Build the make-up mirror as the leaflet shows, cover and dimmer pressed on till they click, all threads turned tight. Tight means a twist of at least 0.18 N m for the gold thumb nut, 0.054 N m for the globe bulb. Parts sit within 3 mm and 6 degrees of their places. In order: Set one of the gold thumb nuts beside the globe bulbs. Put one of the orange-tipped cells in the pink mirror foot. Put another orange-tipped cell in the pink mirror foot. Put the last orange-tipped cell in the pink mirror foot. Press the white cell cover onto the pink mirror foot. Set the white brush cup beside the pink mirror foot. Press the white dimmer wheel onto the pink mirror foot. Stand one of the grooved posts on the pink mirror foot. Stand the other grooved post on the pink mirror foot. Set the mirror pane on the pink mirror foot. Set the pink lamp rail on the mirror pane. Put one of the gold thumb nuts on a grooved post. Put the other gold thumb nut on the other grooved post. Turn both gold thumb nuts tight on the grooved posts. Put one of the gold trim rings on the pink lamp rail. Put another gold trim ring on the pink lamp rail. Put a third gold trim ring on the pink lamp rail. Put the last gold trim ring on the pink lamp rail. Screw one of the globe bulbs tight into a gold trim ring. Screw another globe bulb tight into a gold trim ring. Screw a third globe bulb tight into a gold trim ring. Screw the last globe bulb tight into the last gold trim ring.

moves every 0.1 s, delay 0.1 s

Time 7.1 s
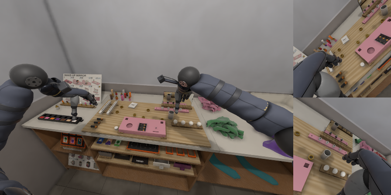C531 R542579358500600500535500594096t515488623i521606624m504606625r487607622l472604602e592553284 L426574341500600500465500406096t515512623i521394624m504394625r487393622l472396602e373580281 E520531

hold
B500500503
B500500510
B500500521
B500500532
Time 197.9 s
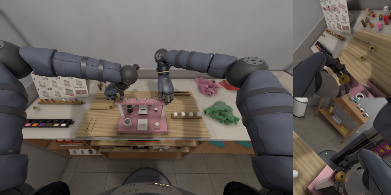C548 R527604339500600500519500402019t515531624i524564625m506565625r490540565l478539559e575545313 L459604339500600500592500461018t516470624i524438625m506437625r490460565l479461558e410531306 E500548

R500499499500542500500t501509498r500500497 L500500499500541500500i499507498r500500497
R500499499500548501500r500500497l501501497e535499487 L500499499500549500500l501499498
R500500500500551501500i500497499r500500497 L499500500500552500500t500487496r500500497l500499498
R500499499500552500500t501511497i500496499m500493498r500500497l500500498e542497479 L499500499500552500500e457504468
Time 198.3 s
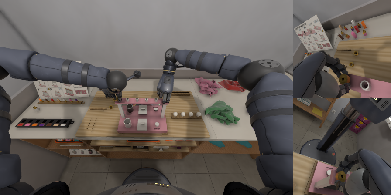C548 R526604339500600500464500407017t515532624i523563625m506565625r490540562l479540556e586545309 L459603339500600500557500418017t516470624i524438625m506437625r490460561l479460555e399529300 E500548

R499499499500553500500t501512496r500501497l500500498 L499500499500552500500i499506498r500499497l500500498
R499500499500552501500t501513496i499495499m500492497l500500498e538491474 L500500500500551500500
R500499500500547501500t501511497i499497499m499493498r500501498l500501498 L500500500500547500500r500499498l500499498
R500499500500541501500t501509498m499494498 L499500500500542500500e483498479
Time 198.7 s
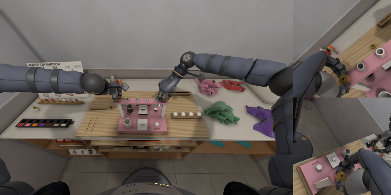C548 R526604339500600500406500466017t515532624i524563625m507565625r490541558l479540552e606541297 L459604339499600500476499403017t516469624i524438625m506437625r490460558l478460553e380533284 E500548

R499500501500538501500t501508498r499501499 L499500500500538499500
R499500501500535500500i500498500r499501499l500501499e512479484 L499500500500535499500r500499499l500499499
R500499500500534500500 L500499501500533500500e494511497
R500499500500532500500 L500499501500532500500e495523502
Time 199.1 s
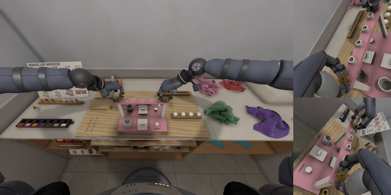C548 R526604339500600500401500514017t515532624i523563625m506565625r490542557l478541551e611536291 L458604339500600500433500426017t516469624i524438625m506437625r490459557l478458551e377532280 E500548

R499500501500529500500e489461493 L500500500500530500500t499487496r499498499e496528504
R499500501500526500500 L500500500500527500500e498526505
R500500500500525500500e484468497 L499499500500525500500
R500500499500525500500e493488499 L499500500500525500500
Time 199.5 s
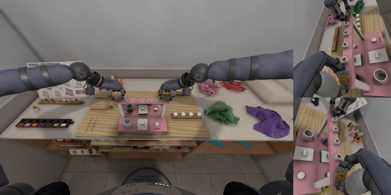C548 R526604339500600500416500554017t515532624i524563625m506565625r490542556l478542551e607521288 L459603339499600500408500461017t516469624i524438625m506437625r490457556l478458551e376542282 E500548

R500500500500528500500e503509503 L501500500500528500500
R501500501500532500500e508524507 L501499500500532500500
R501500502500536501500e506529511 L501500500500535500500
R500500502500542500500 L500500500500541500500
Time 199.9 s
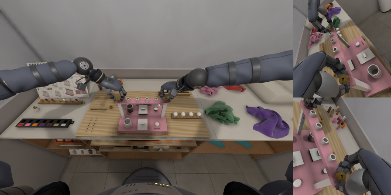C548 R526604338500600500444500583017t515532624i524563625m506565625r490542556l478542551e607522289 L458604339500600500400500501017t516469624i524438625m506437625r490457556l478458551e379546287 E500548

R500500501500548500500t501509498i499497499r500501499 L500500500500547500500
R499500501500551500500t501511497i499496499 L500500500500551500500e535504531
R500500501500552500500t501512496i499496498m500493497 L500499500500552501500
R501500501500553499500t501513496i499496498m500492497e453497525 L500500500500553501500e539498527
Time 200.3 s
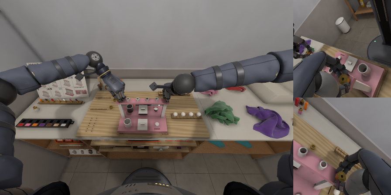C548 R526604339499600500508500600017t515532624i523563625m506565625r490543556l478542551e599526298 L459604339500600500422500562017t515469624i524438625m506437625r490457556l478458551e391549298 E500548

R501499500500553499500 L500500500500552501500
R500499499500546499500t502513496e460496515 L500499499500546501500
R500499499500537500500 L500499499500537501500e525487511
R500499499500522500500t502511497i500497500m500493498 L500499499500522501500
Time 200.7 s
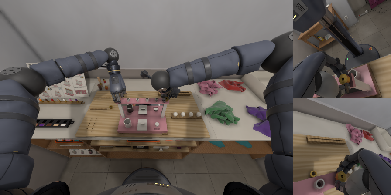C548 R526604339500600500573500569017t514532624i523562624m506565625r490543556l478542551e581526306 L459604339501600500484500599017t515469624i524438625m506437625r490457556l478458551e406549308 E500548

Rt501508498i500498500m500494498 L500499500501508501500
R501499500499502500500
hold
R500500500500500500500 L500499499500500500500
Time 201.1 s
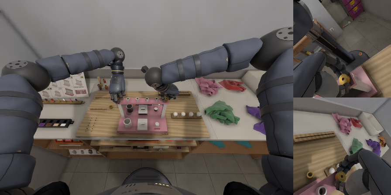C548 R526603339500600500585500553017t514532624i523563625m507565625r490543556l478542551e577526308 L458603339500600500504500600017t515469624i524438625m506437625r490457556l478458551e410545309 E500548

L500499499
hold
hold
Rt501505499i500499500m500496499 Lt500492498i499504499m500504499
R500499499500499500500t500501500i500499500m500499500 Lt500499500i500501500m500501500
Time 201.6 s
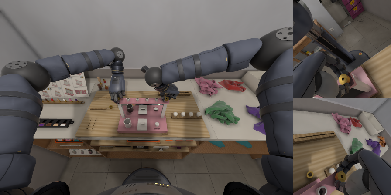C548 R526603339500600500585500553017t514531624i523563625m507565625r490543556l478542551e577526308 L458603339500600500504500600017t515469624i524438625m506437625r490457556l478458551e410545309 E500548

Rt500499500i500501500m500501500 L500499500500499500500t500501500i500499500m500499500
R500500500500496500500t500498500i500503500m500503500 L500500500500495500500t500502500i500497500m500497500
R500500500500484500500t500497500i500504500m500504500e509494496 L500500500500483500500t500503500i500496500m500496500e491499496
R500500500500470500500t500497500 L500500500500470500500
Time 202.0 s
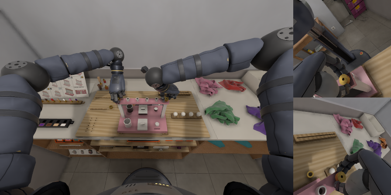C548 R526604339500600500582500558022t514529625i524565625m507567626r490543556l478542551e577526308 L458603339500600500498500600022t515472624i524436625m506434625r490457556l478458551e409546309 E500548

R501499499500458500500i500501500m500501500 L500500499500459500500i500497500r500501502l500501501
R501500499500451500500e540498481 L500500498500452500500r501504503l501502505e465500480
R500500499501448500500 L500499499501448500500t500501500r500501505l500501503
R500499499501448500500e545504475 L500499500501447499500r500501504l501501505e461496471
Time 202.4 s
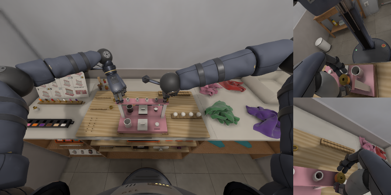C548 R526604339500600500522500598027t514526625i524567625m507569626r490543556l478542551e594524300 L458604339499600500432499573027t515474624i524432625m506432626r490460559l478459554e395546301 E500548

R500499499500448500500 L500499500501448499500r500499505l500500503
R500499499500449501500e536506474 L500500499500449499500l500500502
R501500500500456501500t500499500r500499501l500499501e523498479 L500500499500456499500r500500503l500500502
R501500500500464501500i500501500r500499504l500499504 L500500500500464499500
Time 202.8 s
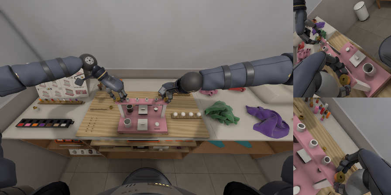C548 R526604339501600500458500591027t514526625i524567625m507569626r490543556l478542551e606526292 L458604339499600500401499516027t515474624i524432625m506432626r490459564l478460557e384545291 E500548

R500499501500468501500r500499503l501497504 L500499500501468500500r500500502e487488482
R500500501500469500500r500499506l501499505e507506496 L500500500501470500500r500501501l501501501e491482485
R501499501500470500500i500501500e511523499 L500500500500471500500
R501500500500471501500r500500504l500500503e514537501 L500500500500471500500
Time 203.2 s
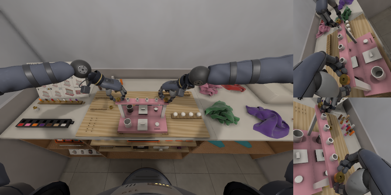C548 R526604339500600500421500562028t514526625i524568625m507569626r490541561l479539556e610526288 L459604339500600500405500470027t515474624i524432625m506432626r490460566l478460559e378539283 E500548

R501500500500471501500r500500502e510541504 L501499500500470500500
R501500500501469500500r500500502l500500502e504540507 L501499499500470500500e500487495
R500500500501468500500r500500502e498539510 L500500499500469500500e499500498
R500500500500468500500e492532512 L499501500500468500500e498512502
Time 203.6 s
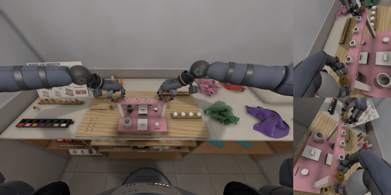C548 R526604339500600500403500523028t514525625i524568625m507569626r490541565l478539559e614542290 L459603339499600500426500433027t515474624i524432625m506432626r490460566l479461559e377533280 E500548

R500501500500464499500r500499501 L499501501500463500500e501521509
R500501500500458500500 L500500501500457499500e507522516
R499500500500453500500 L500499501501453499500
R500500501500450500500 L501499501501450500500
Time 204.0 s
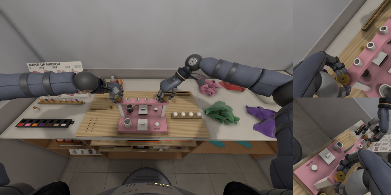C548 R527604339500600500406500467028t514525625i524568625m507569626r490540566l478539559e608551296 L459604339500600500474500403027t515474624i524432625m506432626r490460566l479461559e378540283 E500548

R501500501501448500500 L501500501500448500500
R501501500501448500500e457495524 L501500501500447500500e543491537
R500500500501448499500 L500500500500447501500e546489534
R500499501501447498500e458490518 L500500500499448501500e546489529
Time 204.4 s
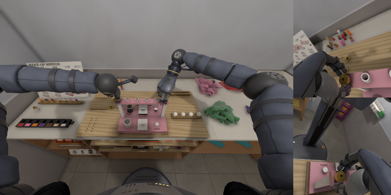C548 R526604339499600500454499411028t514525625i524568625m507569626r490540566l478539559e592554307 L459604339501600501548500412027t515474624i524432625m506432626r490460566l479461559e391539297 E500548

R500500500501452498500e463483513 L500500499499452501500e542482521
R500499501501460499500e470473508 L500499499499460501500e535478513
R501499500500473499500e480477504 L500499499500473500500e525485507
R501499500500488499500 L501499499500488500500
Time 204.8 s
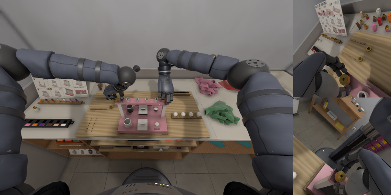C548 R526604339499600500517500401028t514525625i524568625m507569626r490540566l478539559e577546312 L459604339500600500591500458027t515474624i524432625m506432626r490460566l479461559e408532306 E500548

R500500500 L500500500500497500500
hold
hold
hold
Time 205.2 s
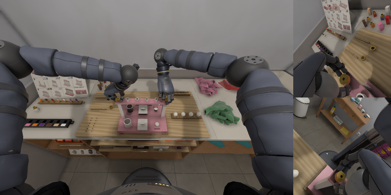C548 R526604339500600500522500403028t514525625i524568625m507569626r490540566l478539559e575544313 L459604339500600500593500464027t515474624i524432625m506432626r490460566l479461559e411531307 E500548

Rt501505499i500497500m500495499 Lt500496500i500504500m500505500
R500500499t501506499i500496500m500494499 Li500505500
Rt501505500i500496500m500494500 Lt500496500i500505500m500506500
Rt500498500i500496500m499500500 L500500500500501500500t500496500i500504500
R500500500500502500500t500499500i500501500m499499499 L500500500500502500500t500496499i499502499m500502499
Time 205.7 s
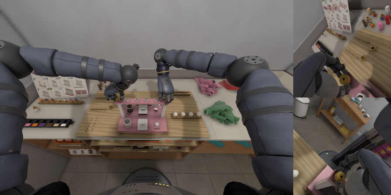C548 R526604339500600500522500403021t515529624i524565625m507565626r490540566l478539559e575544313 L459604339500600500593500464020t515472624i524436626m506437626r490460566l479461559e410531307 E500548

R500500500500505500500t500506498i500499499m500497498r500500499 L500500500500504500500t500490497i499504498m500504497r500499498l500500498
R500500500500516500500t501511498i499497499m500495499r500500497l501500497 L500500500500516500500t501486496i499506498m500506497r500500497
R501500500500530500500t501506499i500498500m500497499e518500495 L500500500500530500500r500500497l501500497e484495490
R500500499500542501500m500496499r500500497 L500499500500542500500t501487496i499508498m500506498r500500497
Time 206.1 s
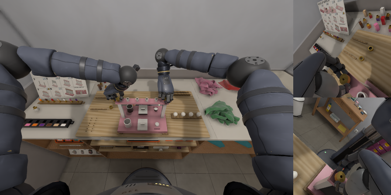C548 R526604339500600500512500401019t514530624i524564625m506564625r490540565l479539558e576544312 L459604339500600500589500454018t516470624i524437625m506438625r490460564l479461558e409530306 E500548

R500500499500549501500t502506498i499497499r500500497l500500498e537500487 L500499499500549500500r500500497l501499498e465497477
R500500499500552500500t502508498i499496499m500495498r500500497l500500498 L500499499500551500500t500487496r500500497l500500498
R500500499500552500500t502509498i499495499r500500497l501501498e542496479 L500499499500552500500e458504468
R500499499500552501500t502510497m500494498r500501497l501501498 L500500500500552500500r500499497l500500498
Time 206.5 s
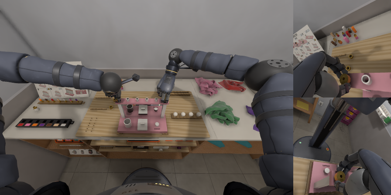C548 R526604339500600500447500415018t515530624i524564625m506564625r490540561l479540555e590544307 L459604339500600500540500408017t516470624i524437625m506438625r490460561l479460555e394529297 E500548

R500499499500552501500t502512497i499494498l500501498e539490473 L500499500500552500500
R500500500500547501500r500501498l500500498 L500499499500547500500
R500499500501542500500t502513497i499493498m499493498l500501498 L499500500500542500500r500499498l500499498e485497480
R500499500501538500500t502511497i499494498r500501498 L499500500500538499500
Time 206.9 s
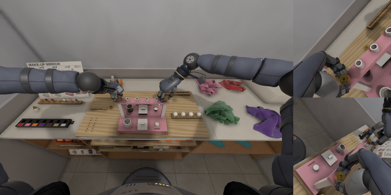C548 R526604339500600500404500474018t515531624i524564625m507563625r490541558l479541552e606541297 L459603339499600500468500405017t516470624i524437625m506438625r490459558l479460553e380533284 E500548

R500500500500535501500t501508498i499495499m500495498l500501499 L499499501500535499500
R500500500500533501500m500495498r499501499e505475487 L500499501500533500500r499499499l500499499e495512498
R499500500500532500500r499502499 L500499501500532500500e495523502
R499500500500528500500e487458493 L500499500500529500500e495528503
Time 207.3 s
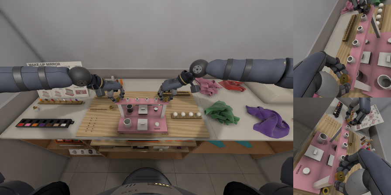C548 R526604339500600500405500532018t515530624i524564625m506563625r490542556l478542551e610528289 L459604339499600500421499439017t516470624i524437625m506438625r490458556l478459551e376536280 E500548

R499500500500525500500 L500499500500525500500e498526505
R500500500500524500500e479463497 L500499499500523500500
R500500499499523500500e486479499 L500499499500523500500
R501500499499525500500e499500501 L501499500500525500500
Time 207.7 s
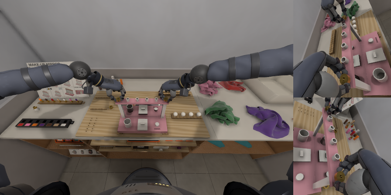C548 R526604339500600500423500564018t515530624i523563625m506563625r490543556l478542551e603514288 L459604339500600500404500471017t516470624i524437625m506438625r490458556l478458551e377544283 E500548

R501500500500529500500e509519505 L501499500500529500500
R500500501501532500500e510529509 L501500500500532500500
R500500502501536500500t502511497i499495498e501526514 L500500500500536500500
R500500502500544500500t503513496i499494498m500494497 L500499500500543501500
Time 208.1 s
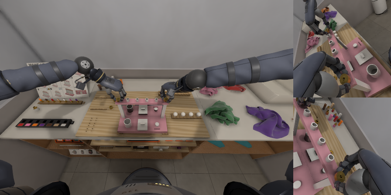C548 R526604338500600500450500587018t514530624i523563625m506563625r490543556l478542551e606521290 L459604339500600500400500508017t516470624i524437625m506438625r490458556l478458551e380547288 E500548

R499500501500550500500 L499500500500549501500
R499499501500552500500e457493525 L500500500500552500500e536503532
R500499501500553500500 L500499500500553500500
R501499500500553500500e453496522 L500499499500553501500e540497524
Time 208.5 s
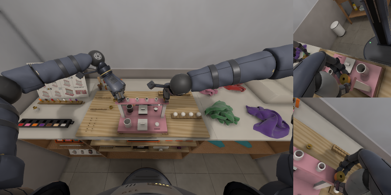C548 R526604339500600500517500599017t515530624i523563625m506562625r490543556l478542551e595523299 L459604339500600500428500569017t516470624i524437625m506439625r490458556l478458551e393549300 E500548

R501499500500550500500 L500499499500549501500
R500499500500542499500 L500499499500541501500e528492514
R500499499500530499500 L500499499500530501500e521486509
R500499499500515500500 L500499499500515501500
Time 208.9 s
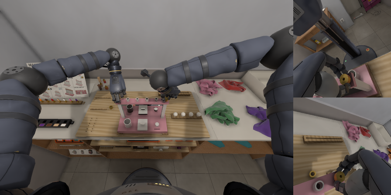C548 R526604339500600501577500564018t515530624i523563625m506562624r490543556l478542551e579524306 L459604339500600500490500600017t516470624i524437625m506439625r490458556l478458551e407548308 E500548

R500499500499505500500
hold
R500499500
Lt499486496m500504498r500499500
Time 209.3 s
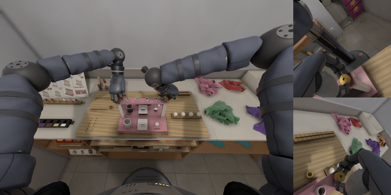C548 R526604339500600500585500553018t515530624i523563625m506562624r490543556l478542551e576524308 L459604339500600500503500600017t516470624i524437625m506439625r490458556l478458551e410546309 E500548

hold
hold
hold
Rt501508498i500496499m500496499 Lt500492498i499504499m500503499
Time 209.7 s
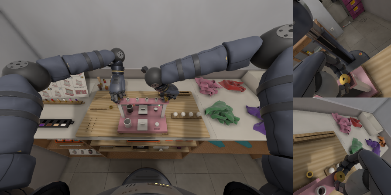C548 R526604339500600500585500553018t515530624i523563625m506562624r490543556l478542551e576524308 L459604339500600500503500600017t515470624i524437625m506438625r490457556l478458551e410546309 E500548

Rt500501500i500499500m500499500 Lt500499500i500501500m500501500
R500498500500499500500t500499500i500501500m500501500 L500499500500499500500t500501500i500499500m500499500
R500499500500495500500t500498500i500503500m500503500 L500499500500496500500t500502500i500497500m500497500
R500499499500483500500t500498500i500503500m500503500 L500500500500484500500t500503500i500496500m500496500
R500500499500470500500e520494491 L499500499501470500500e481501491
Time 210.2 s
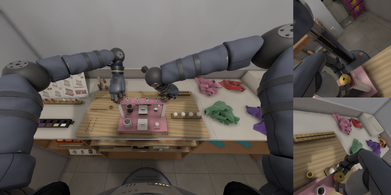C548 R526604339500600500582500558022t515528624i524565625m506565625r490543556l478542551e578524307 L459603339500600500498500600022t515472624i524435625m506436625r490457556l478458551e408546309 E500548

R500500499500459500500 L499500499501458500500i500498500m500497500r500502502l500501502
R500500499500452500500e540497482 L500499499500451499500r500501504l500501503e465500480
R501500499500448501500 L500499499500449499500m500498500r500503505l501503504
R501500499500447501500e547505475 L500499500500448500500r500501506l501501505e463497471
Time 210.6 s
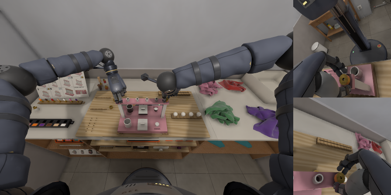C548 R526604339500600500541500591025t515526624i524567625m506566625r490543556l478542551e588522302 L459604339499600500447499585027t515474624i524432626m506433625r490459558l478459552e399546304 E500548

R501500499501448501500 L501500500501447500500
R500500499501449500500 L500500500501449499500r500499503l500500503e466492467
R500500499500456500500e520498481 L500500499501457499500r500500502
R500499500500465501500 L500499499500465499500r500500502l500500502
